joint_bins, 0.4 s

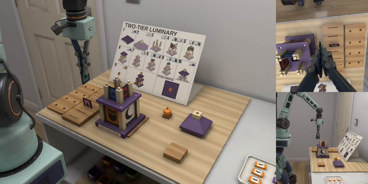R joints -42 14 -25 116 8 52 2, 412 133 1035, 0 0 -100, -17 99 0, 1. Torso joints 388. Base. Camera -156 -507 1447, 69 50 -53, 57 -82 -3

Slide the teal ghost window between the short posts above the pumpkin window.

138 129 125 119 126 136 59 0 128 128 128 128
